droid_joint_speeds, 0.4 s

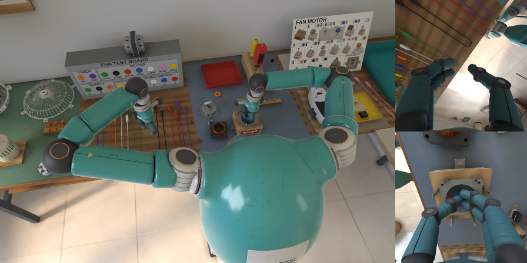R joints 88 52 -73 119 82 -86 86, 389 -91 80, 2 1 -100, 100 1 2, 0, tips 0 -5 145, 12 6 146, -12 5 146. L joints 87 110 -64 134 -71 84 -104, 315 347 202, -2 0 -100, -87 -50 2, 25, tips 0 22 146, 12 -21 147, -12 -20 147. Torso joints 455. Base. Camera -254 233 1068, 52 -7 -85, -15 -99 -1

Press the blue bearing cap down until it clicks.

[0.00, 0.02, 0.01, 0.01, 0.01, 0.00, -0.01, 0.88, 0.000, -0.024, 0.000, 0.000, 0.021, 0.000, 0.000, 0.025, 0.001, 0.00, 0.00, 0.00, 0.00, 0.00, 0.00, 0.00, 0.80, 0.000, 0.000, 0.000, 0.000, 0.000, 0.000, 0.000, 0.000, 0.000, 0.000, 0.000, 0.000, 0.000]
